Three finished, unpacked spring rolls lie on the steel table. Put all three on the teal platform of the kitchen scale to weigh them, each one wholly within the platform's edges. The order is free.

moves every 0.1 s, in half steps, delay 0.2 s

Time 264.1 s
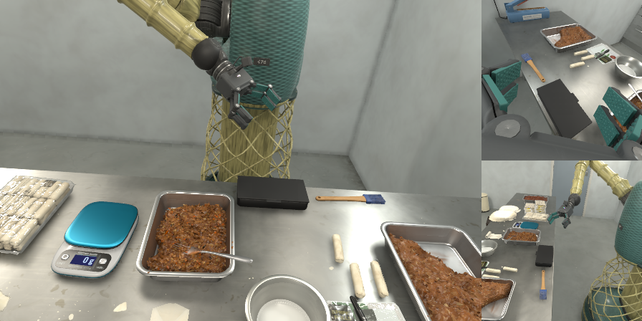C532 R525591449570551450436514425112e387497505

hold
R508504490500504502500
R522512475503512504500
R537522458505520503500
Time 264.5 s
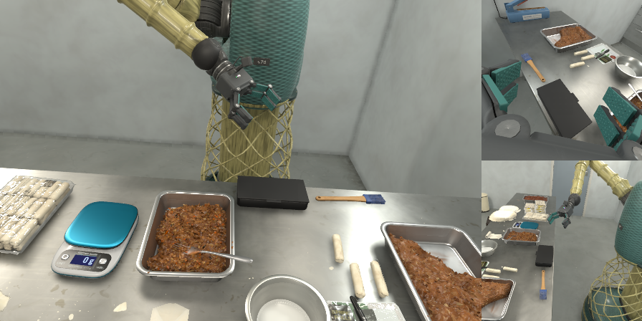C532 R525591449570551450435514425112e387497505

R549530446505526505500
R555536436505532507500
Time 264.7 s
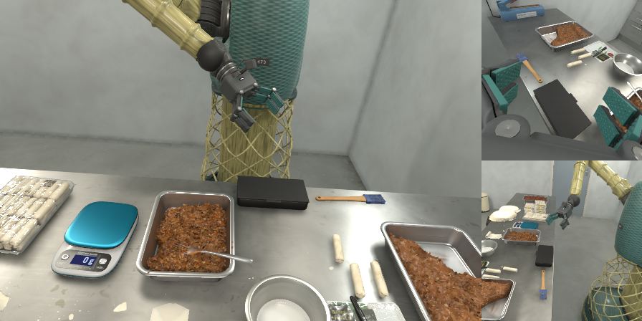C532 R528593445566553447431514429112e391496501

R560536433506534509486e638472422
R562538431508536509500e647476429
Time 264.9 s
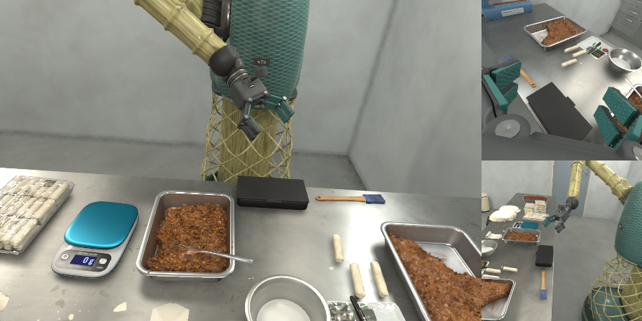C532 R533597439559555441424514437112e401494493

R560538431508536509475e645482439
R560538431506536509500e647490447
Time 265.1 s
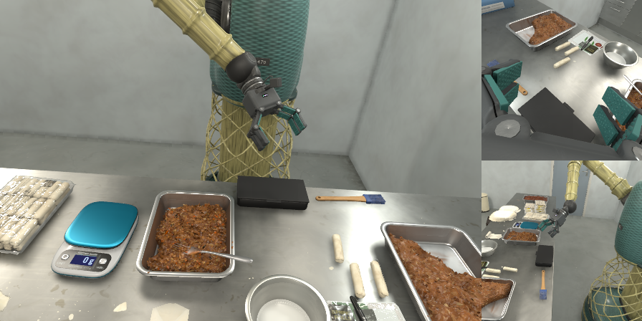C532 R540601431549559436416513448104e415492485

R560538431506536509485e646498455
R560540431506536509500e643506462
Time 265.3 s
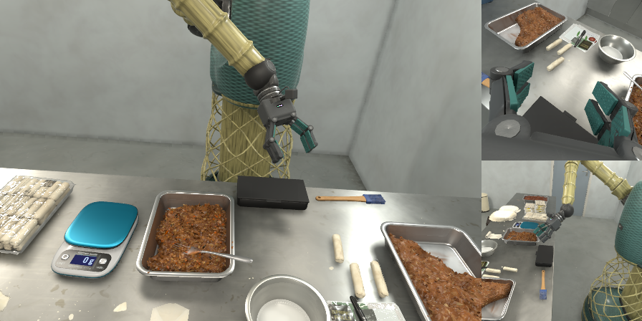C532 R546605423538562432409512460085e431490478

R558540432506536509487e638514467
R557542434507534507500e631524473
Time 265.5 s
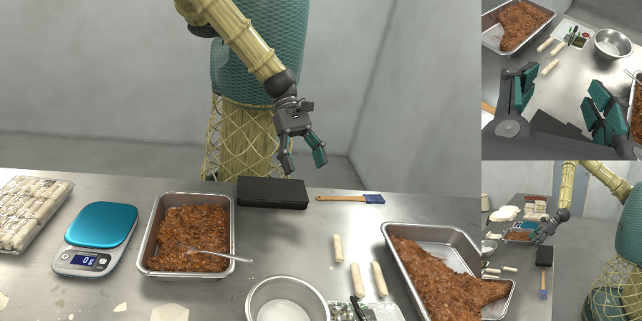C532 R553610416527565429404509473072e447490473

R557544434507534507500e626536476
R555544436506534509500e616546478
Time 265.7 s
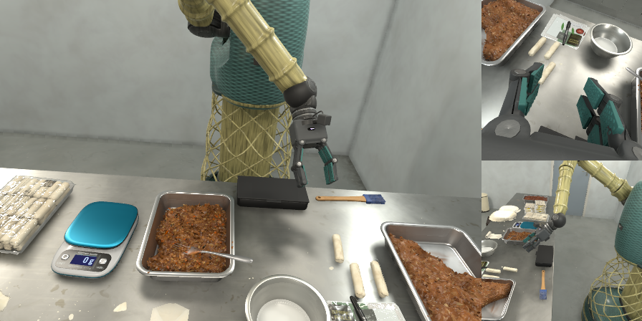C532 R559614408515567427401507486062e462492470

R550544443506532509500
R542538453505526505500
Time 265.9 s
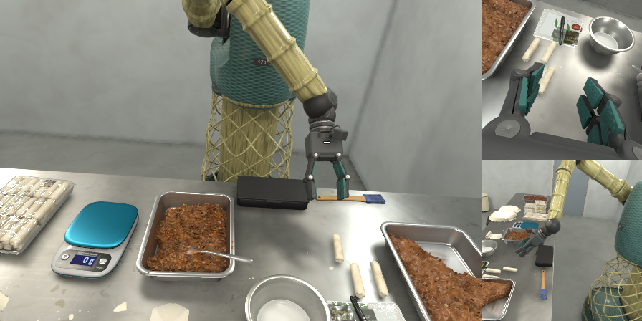C532 R565619401504569428400504499062e476495467

R530530464502516502500
R516518479500506502500
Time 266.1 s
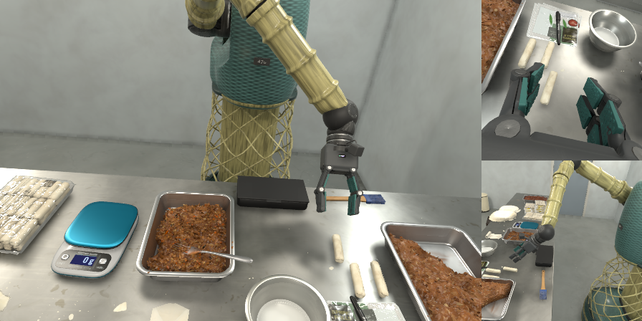C532 R571624395493571430401501511062e487501465

R507506493
R502498498
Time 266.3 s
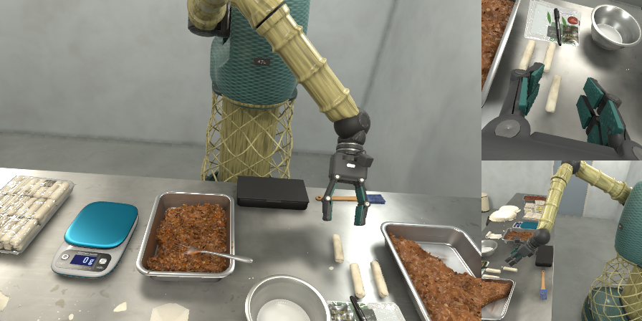C532 R574627391489572431401500515062e493507463

hold
hold
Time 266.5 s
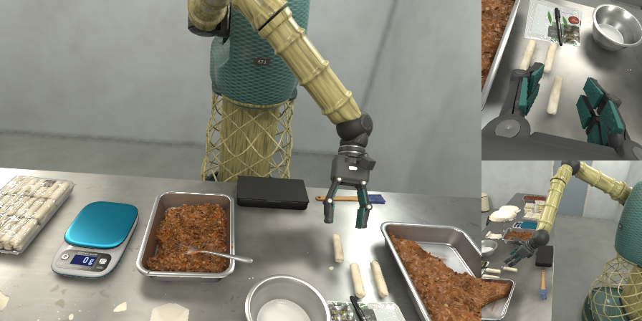C532 R574627391489571431401500515062e495508463

R500500500
R500502500500500500487
R499514496
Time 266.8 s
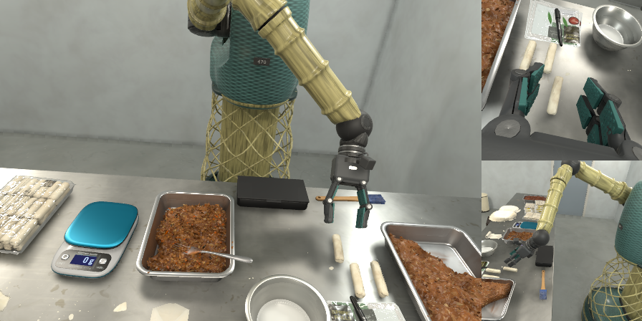C532 R574627391489571431401500515062e495508463

R498528490500500500478
R497538486500498500500
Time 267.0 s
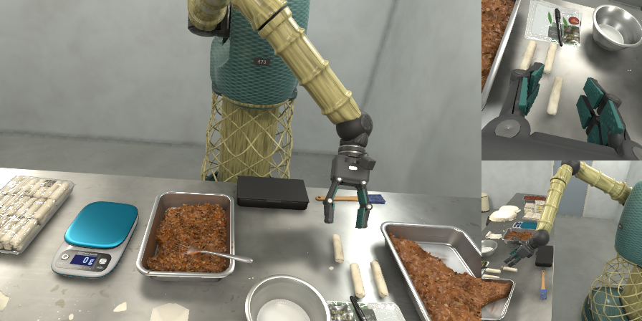C532 R574627391489571431401500515062e495508463

R497540486
R497538486
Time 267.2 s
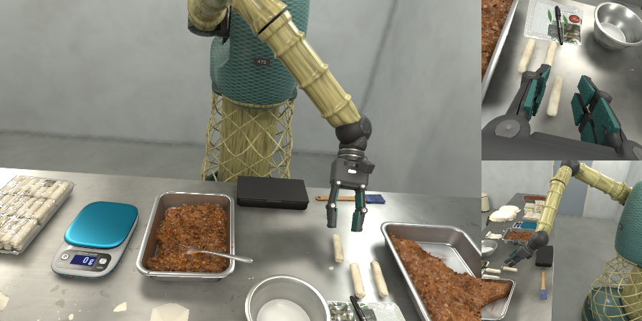C532 R574630390489571431401500515040e495511462

R498534490
R498526490
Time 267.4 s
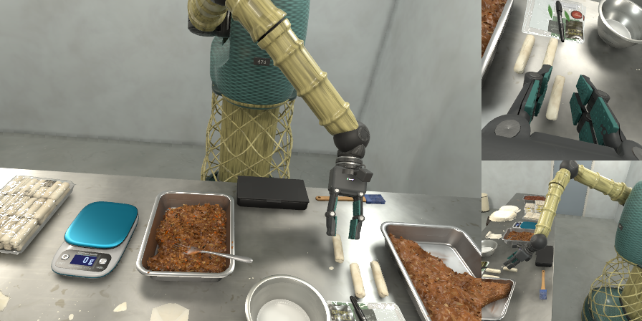C532 R574635388490571431401500514040e495514461

R499520494
R500512498
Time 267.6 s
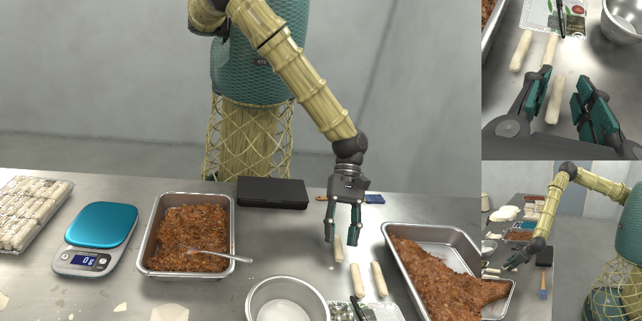C532 R574639387490571431401500514040e496517460

R500504498
hold
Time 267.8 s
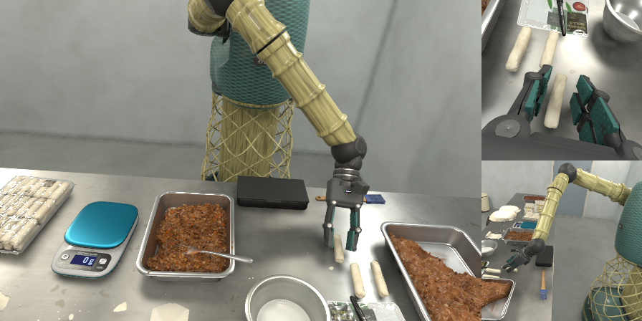C532 R573641386490571431401500514040e496519459

R500500500
R500500500500500500474
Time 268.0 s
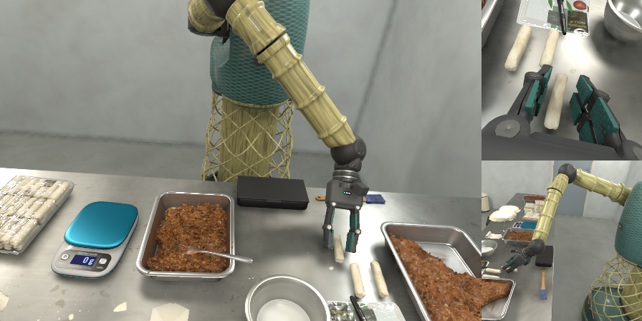C532 R573642386490571431401500514040e496520459

hold
hold
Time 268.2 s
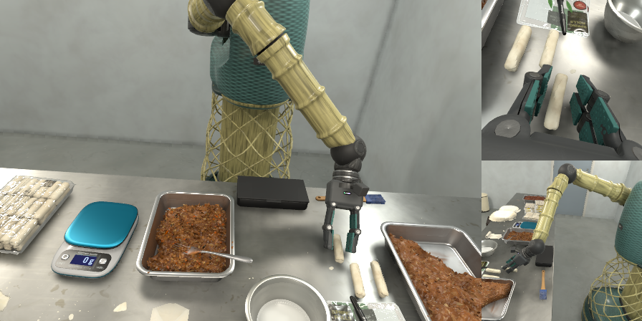C532 R573642386490571431401500514040e496520459

hold
hold
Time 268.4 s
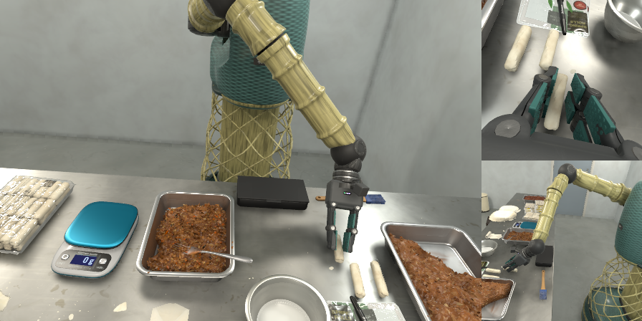C532 R573642386490571431401500514016e496520459

hold
R498482500
R496460501e494466509
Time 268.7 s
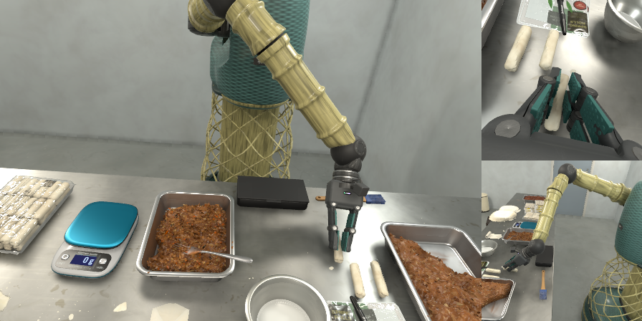C532 R573642386490571431401500514015e496520459

R492436502
R486424503500498500500
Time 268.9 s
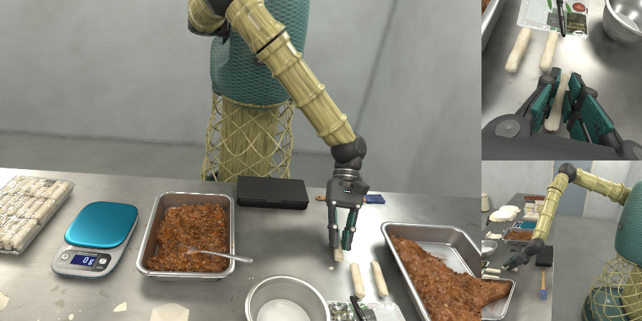C532 R573639385490571431401500514015e496519460

R465416501
R442422503
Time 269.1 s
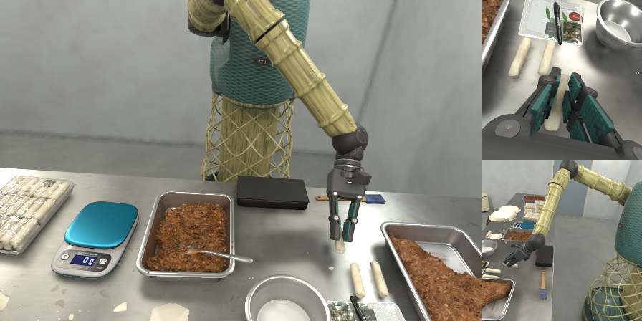C532 R572632386490571430401500514015e495514461

R420442505
R403466506
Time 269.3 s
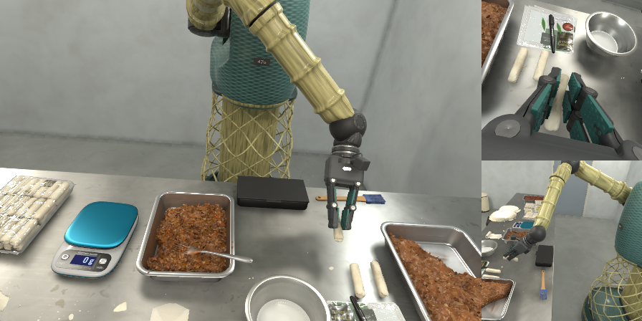C532 R567623386491571430401500513015e490507463

R395488504500498500500e418466516
R393498504
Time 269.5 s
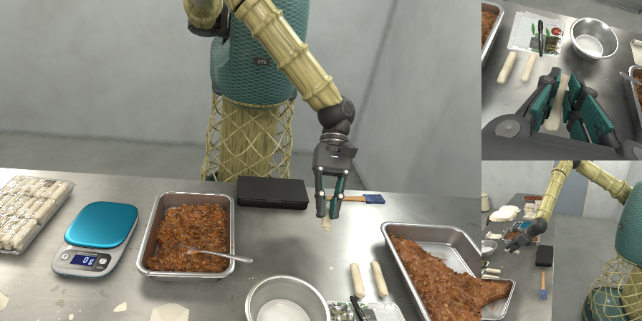C532 R558617387491571430401500513015e481500465

R393500506
R393500506502500500500
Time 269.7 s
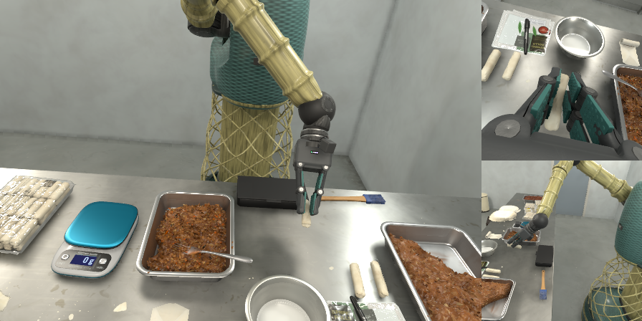C532 R546616387492571430401500512015e472496466

R393502506
R393500506
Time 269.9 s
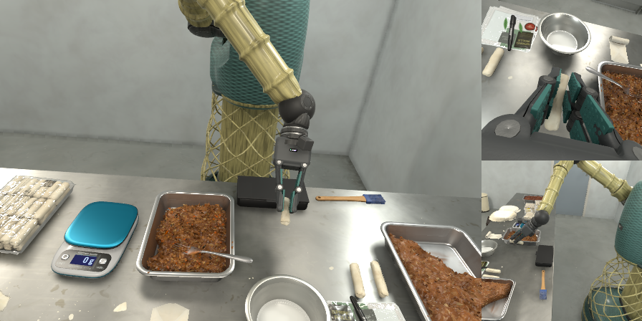C532 R534616388492571430401500512015e462494468

R393500506500498502500e420486528
R395500506
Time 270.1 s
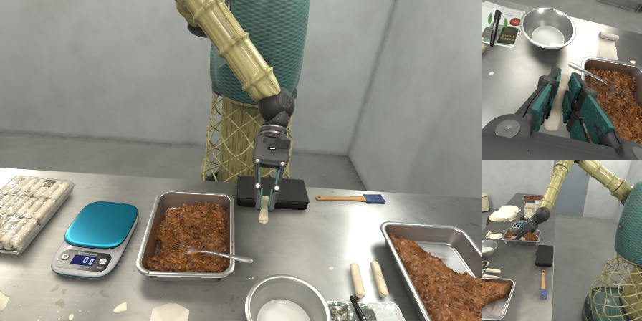C532 R523617388492572431401501512015e452493470

R395500506
R393500506
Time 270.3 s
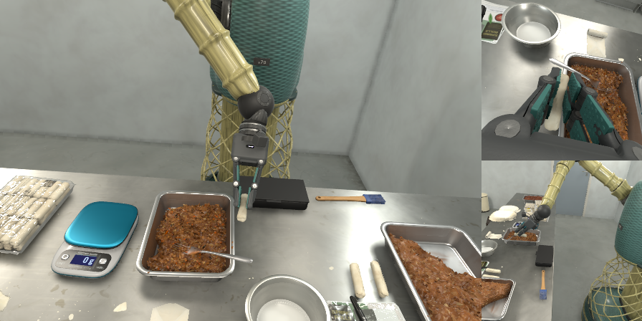C532 R511617389492572431401500511015e443492473

R394500508
R394500508500498500500e420498542
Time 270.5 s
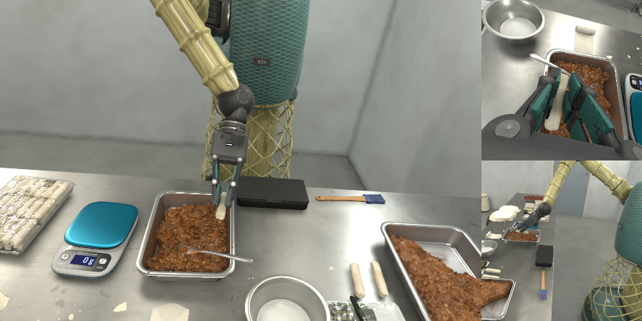C532 R499616389492572431401500511015e433492476

R393498506
R395500506
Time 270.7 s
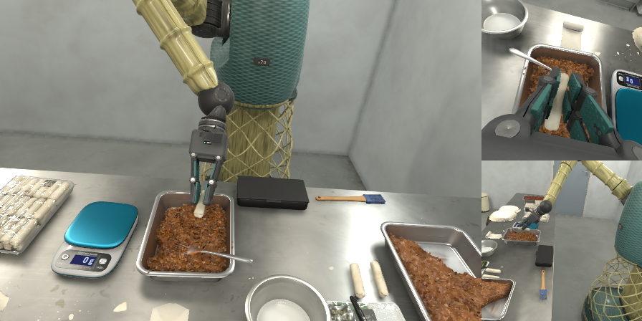C532 R487617390493572431401500511015e424492480

R395500506
R393500506502500502500
